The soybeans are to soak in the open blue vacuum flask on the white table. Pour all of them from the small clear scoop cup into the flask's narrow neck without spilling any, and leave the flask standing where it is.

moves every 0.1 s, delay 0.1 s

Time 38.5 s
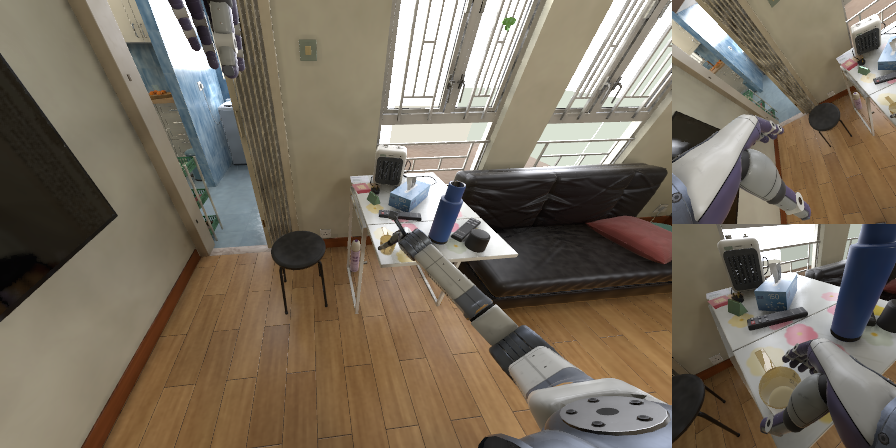C537 R549642409455577545571500571084t515497624i521596626m504596626r487595621l473594607e592616295 L468502333500600500530500405096t515512623i521394624m504394625r487393622l472396602e418488259

R514465486e524486496
R515460486
R514459487
R511463489
R508470491
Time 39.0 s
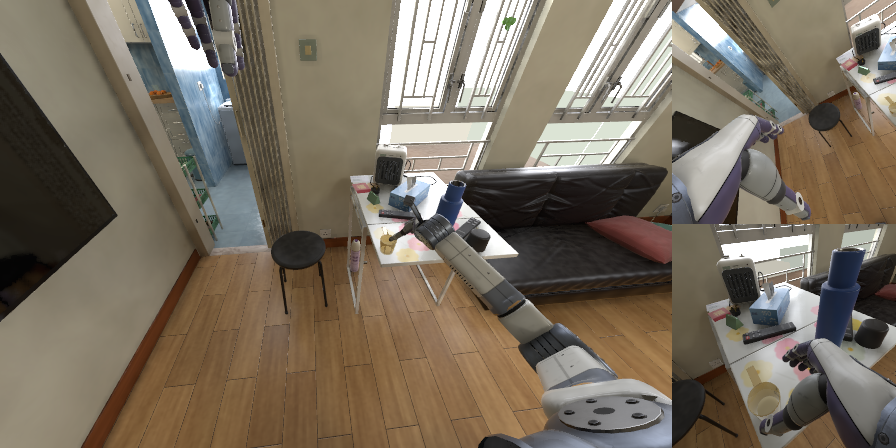C537 R557623402455577546571500571086t515496625i521597626m504597626r487598622l473595607e602609293 L468502333500600500530500405096t515512623i521394624m504394625r487393622l472396602e418488259

R506478494
R503488497
R501495500
hold
hold
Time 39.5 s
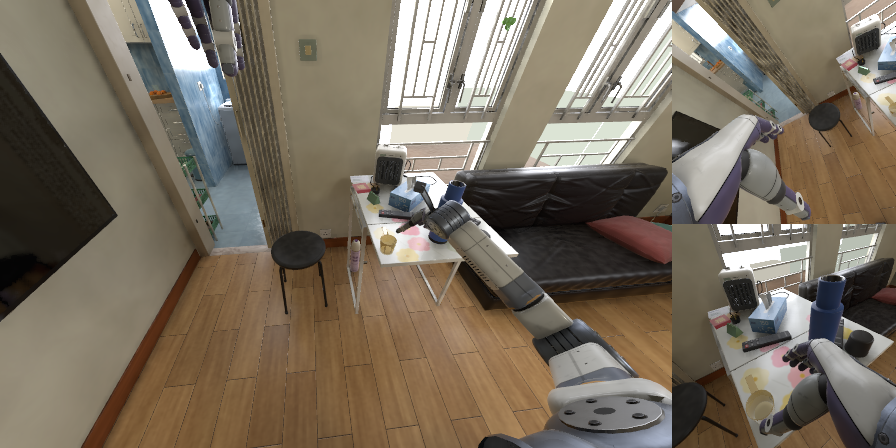C537 R559613399455577545571500571086t515496625i521597626m504597626r487598622l473595607e606606294 L468502333500600500530500405096t515512623i521394624m504394625r487393622l472396602e418488259

hold
hold
hold
hold
hold
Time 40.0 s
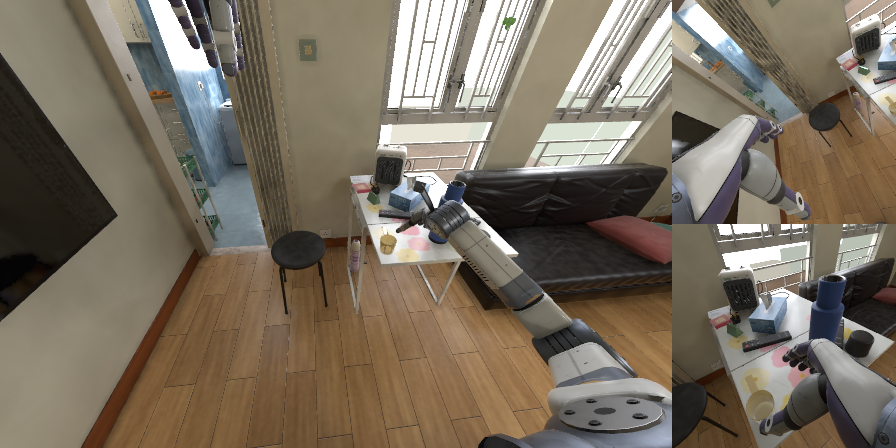C537 R559613399455577545571500571086t515496625i521597626m504597626r487598622l473595607e606606294 L468502333500600500530500405096t515512623i521394624m504394625r487393622l472396602e418488259

hold
hold
hold
hold
hold
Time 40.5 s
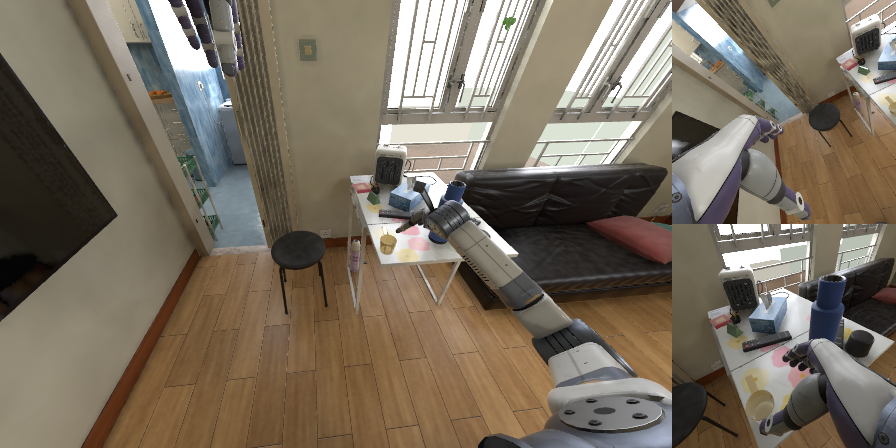C537 R559613399455577545571500571086t515496625i521597626m504597626r487598622l473595607e606606294 L468502333500600500530500405096t515512623i521394624m504394625r487393622l472396602e418488259

done
